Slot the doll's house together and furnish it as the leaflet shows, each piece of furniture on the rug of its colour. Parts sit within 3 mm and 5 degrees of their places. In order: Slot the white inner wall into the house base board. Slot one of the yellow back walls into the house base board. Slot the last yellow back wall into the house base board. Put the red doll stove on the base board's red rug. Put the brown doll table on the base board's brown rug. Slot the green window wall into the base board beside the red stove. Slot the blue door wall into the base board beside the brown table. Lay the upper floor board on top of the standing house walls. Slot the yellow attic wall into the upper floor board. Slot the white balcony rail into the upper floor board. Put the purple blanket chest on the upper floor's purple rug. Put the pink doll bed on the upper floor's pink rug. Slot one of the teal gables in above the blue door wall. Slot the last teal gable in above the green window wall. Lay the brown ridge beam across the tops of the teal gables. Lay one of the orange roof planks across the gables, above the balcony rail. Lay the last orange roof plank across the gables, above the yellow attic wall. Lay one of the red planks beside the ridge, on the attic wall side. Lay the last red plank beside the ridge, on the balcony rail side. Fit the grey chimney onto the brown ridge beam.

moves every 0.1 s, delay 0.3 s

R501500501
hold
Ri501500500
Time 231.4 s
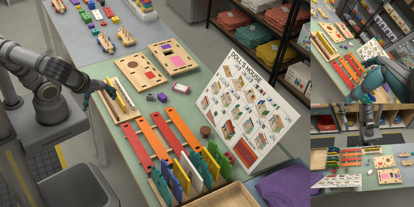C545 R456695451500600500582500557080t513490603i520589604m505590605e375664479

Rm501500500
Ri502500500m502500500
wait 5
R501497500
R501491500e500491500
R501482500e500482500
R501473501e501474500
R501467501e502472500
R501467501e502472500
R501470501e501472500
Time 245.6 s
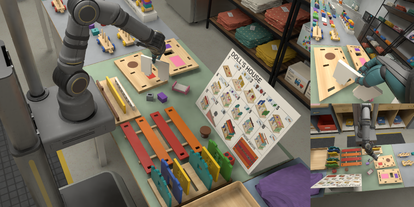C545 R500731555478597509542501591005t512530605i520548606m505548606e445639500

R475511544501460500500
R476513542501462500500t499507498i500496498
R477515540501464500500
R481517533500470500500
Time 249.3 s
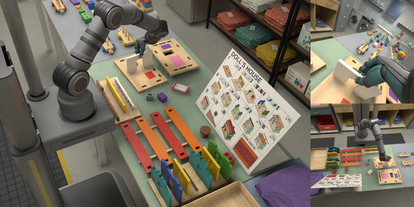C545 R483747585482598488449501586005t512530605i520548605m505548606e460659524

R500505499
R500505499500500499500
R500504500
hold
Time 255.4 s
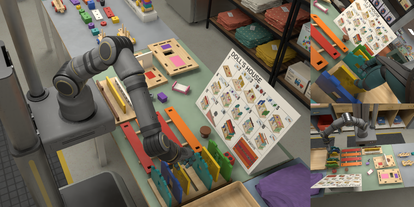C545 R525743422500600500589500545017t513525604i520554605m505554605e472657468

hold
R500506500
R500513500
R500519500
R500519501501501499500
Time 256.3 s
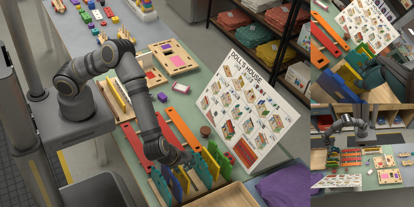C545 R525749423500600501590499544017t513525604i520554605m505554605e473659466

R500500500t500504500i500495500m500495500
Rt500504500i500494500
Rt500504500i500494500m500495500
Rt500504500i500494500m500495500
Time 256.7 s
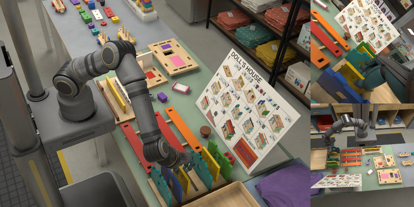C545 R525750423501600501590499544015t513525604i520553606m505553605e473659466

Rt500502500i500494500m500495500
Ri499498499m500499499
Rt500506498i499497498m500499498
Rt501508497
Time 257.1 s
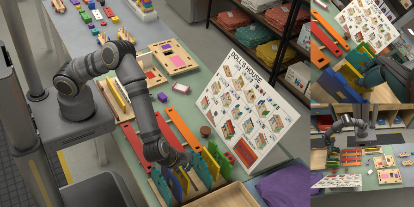C545 R525750423501600501590499544006t513528605i521547606m505548606e473659466

Rt501508498i499496499m500497499
hold
hold
hold
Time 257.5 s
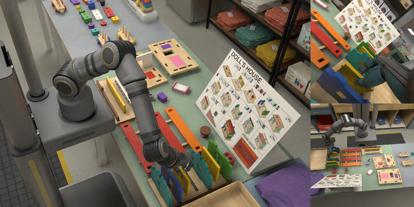C545 R525750423501600501590499544005t513529604i520547606m505548605e473659466

hold
R500491501
R500482501
R500469503
R499459508
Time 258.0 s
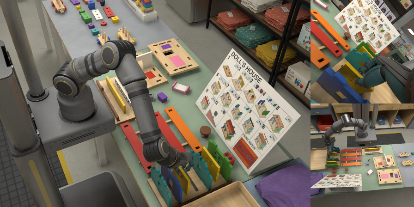C545 R525750423501600501590499544005t513529605i520546606m505547605e473659466

R496453526
R492452545500499500500
R488459564
R485467574
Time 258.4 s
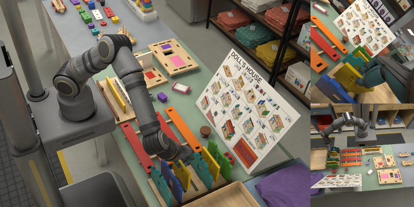C545 R524738425501600501590499544005t513529605i520546606m505547605e469653470

R483476580
R483482583501499501500
R483486584
R483487585501498501500
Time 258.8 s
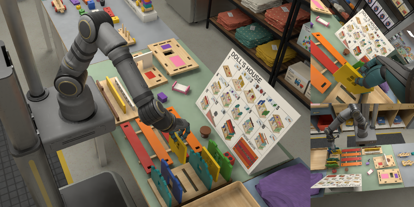C545 R520726447501600500589499545005t513529605i520546606m505547605e451640481

R483487585
R483486584
R484486584500499500500
R484486584
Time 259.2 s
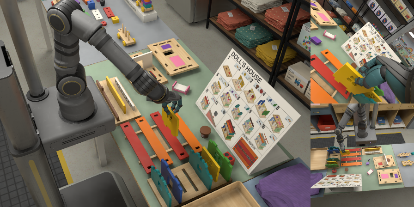C545 R515722471500600501589500546005t513529605i520546606m505547605e434635482

R484486584501499500500
R483487584
R483487584501499501500
R483487584501499501500
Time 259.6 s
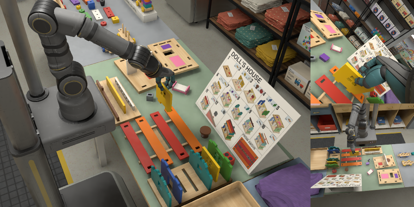C545 R510718498500600500588500547005t513529605i520546606m505547605e420635481

R483487584
R483487585
R483487585502499501500
R483487586
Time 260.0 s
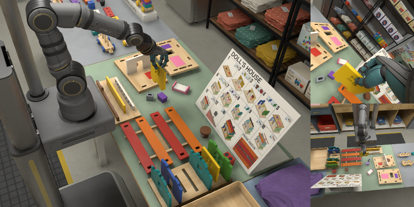C545 R504713528500600500588500548005t513529605i520546606m505547605e416636485

R483487585
R483487585501499501500
R483487585
R483486585502499500500
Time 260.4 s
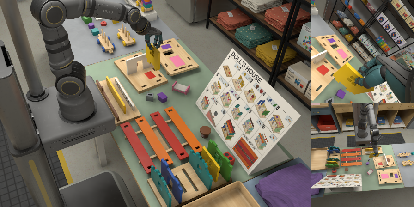C545 R499710552499600500587501549005t513529605i520546606m505547605e420635490

R484489585
R485496584
R486512579
R487530569501500500500
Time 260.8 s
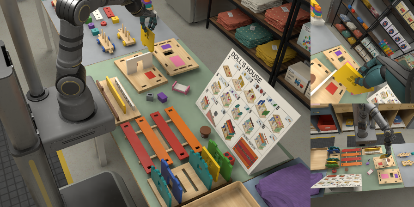C545 R492705583498600500587502550005t513529605i520546606m505547605e443638497

R491552548
R495569526
R499577509
R500576501
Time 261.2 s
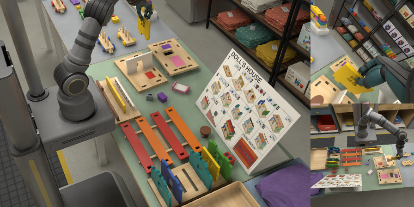C545 R488712606498600501587502550005t513529605i520546606m505547605e456649514

R500563498
R500548498
R500529498
hold
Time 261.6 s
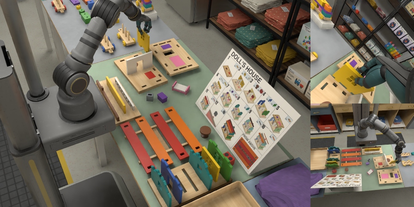C545 R487734609498600501587501550005t513529605i520546606m505547605e458655521

hold
hold
hold
hold
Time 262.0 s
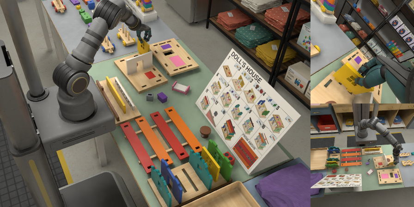C545 R487744609498600501587501550005t513529605i520546606m505547605e459658524

hold
R501499498
hold
R501499498
R501499498
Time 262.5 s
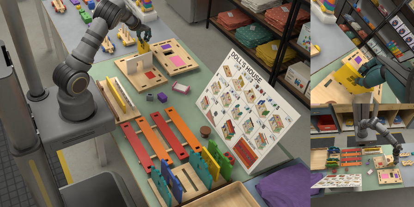C545 R487744609498600501587501550005t513529605i520546606m505547605e459658524

hold
hold
hold
R502501497500500499500
R504503494501501498500
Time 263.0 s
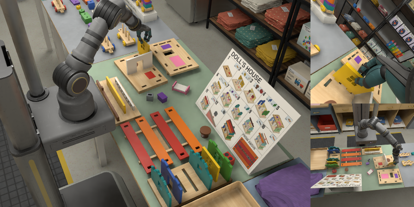C545 R487744608498600501587501550005t513529605i520546606m505547605e459658524

R505504492501502498500
R505504492501502498500
R504503494
R503502496500501499500
hold
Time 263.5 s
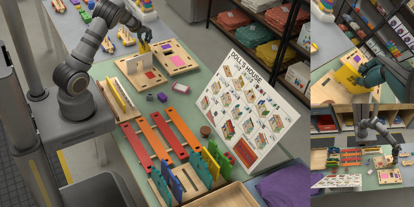C545 R489745607500600502587499549005t513529605i520546606m505547605e459657524

hold
hold
hold
R500500500500501500500
R500502500
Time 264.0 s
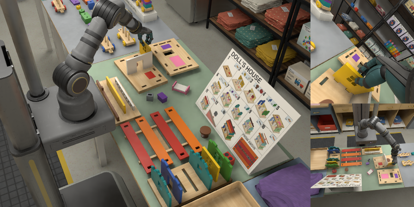C545 R489746606501600502588498548005t513529605i520546606m505547605e459657524

R501504500
R501504499
hold
hold
hold
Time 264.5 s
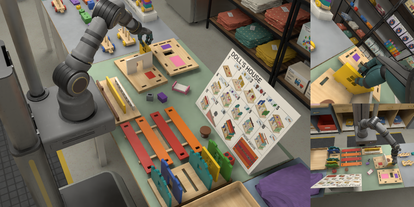C545 R489747606501600502588498547005t513529605i520546606m505547605e459658524

hold
R501500499
R501502499e504502500
R501503499
R501504500
R500505500
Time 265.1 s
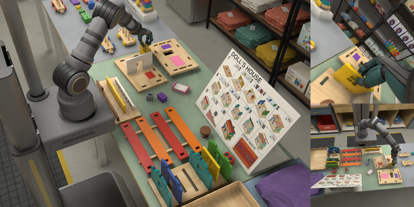C545 R489747606501600502588498547005t513529605i520546606m505547605e459658524

R500505500500500501500
R500504499
hold
R501501499
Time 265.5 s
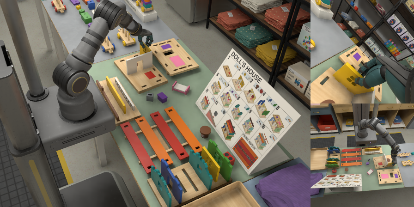C545 R489749606501600502588498547005t513529605i520546606m505547605e460659525

hold
hold
hold
Rt502505499i500497499m500498500
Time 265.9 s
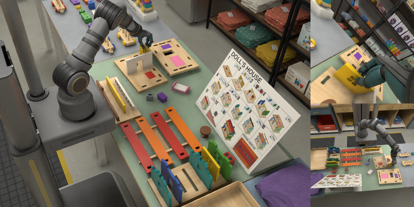C545 R489750606501600502588499547005t513529605i520546606m505547605e460660525

Rt501502500i500499500m500499500
Rt500499500i500501500m500501500
Rt500499500i499501500
Rt500498500i500502500m500502500
Rt500498500i500503500m500503500
Rt500495500i500507500m500506500
Rt500497499i500507499
Rt500499499i500504499
hold
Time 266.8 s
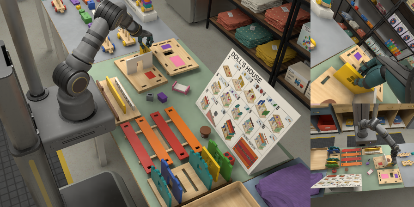C545 R489750606501600502588499547013t513525605i520550606m505551606e460660525

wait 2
R500487499
R502475495
R507465480
R514463461
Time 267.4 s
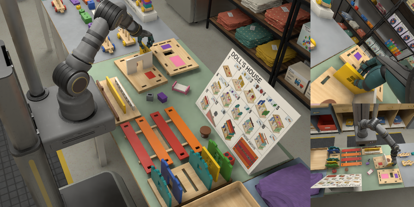C545 R489750606501600502588499547017t513524604i520554605m505554606e460660525

R521470442
R527480429
R529490421499501500500
R530497418
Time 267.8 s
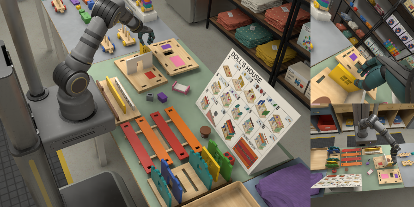C545 R491741601501600502588499547017t513524604i520554605m505554606e458653519

R530500417
R530501417
R530501417
R530501418
